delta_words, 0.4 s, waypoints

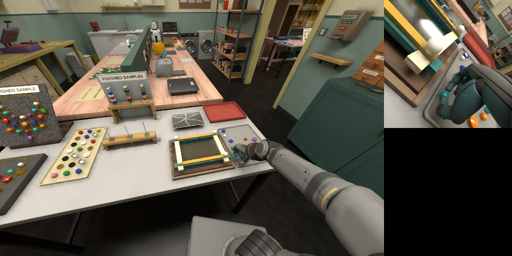R 213 517 350, 0 100 0, -20 0 98, 5, tips 14 25 91, 15 49 91, 6 37 60. Base. Head 8 42. Camera 528, 0 68 74, 100 0 0

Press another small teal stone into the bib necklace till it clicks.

R left 6 up 57 away 8 ccw 1 close 5t501505498i501496499m500500497 B500500500
